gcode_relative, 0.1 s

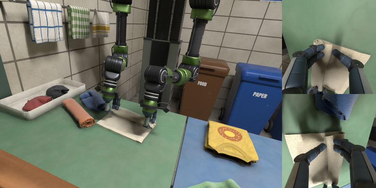R 395 -90 841, -29 0 -96, -96 1 29, 19, tips 0 -17 145, 12 19 146, -12 19 147. L 415 114 839, -29 0 -96, 96 0 -29, 20, tips 0 17 145, 12 -20 146, -12 -19 147. Base. Camera 1011 264 1273, -86 -29 -43, -36 93 8

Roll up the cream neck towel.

T1 G91 G1 X-2.3 Y-0.6 Z4.1 A-0.4 B-2.7 C0.0 S17.4
T1 M100 (index) 0.0 -1.3 0.1
T1 M100 (middle) 0.0 -1.7 -0.2
T2 G91 G1 X-2.2 Y0.3 Z4.3 A0.0 B-2.6 C0.1 S9.2
T2 M100 (thumb) 0.0 -4.0 -2.0
T2 M100 (index) 0.0 4.3 -1.0
T2 M100 (middle) 0.0 3.5 -0.9
